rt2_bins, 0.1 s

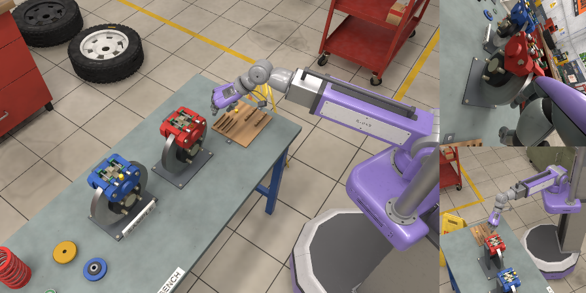R 565 416 207, 32 -5 -94, 18 98 1, 19, tips 15 21 122, 15 74 123, 6 37 86, -9 31 78, -18 33 70. Base. Camera -232 889 1214, 52 -31 -79, -51 -86 0

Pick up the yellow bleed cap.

0 138 116 118 130 134 109 202 128 128 128 128 128 128 128 128 128 128 128 128 128 128 128 128 128 128
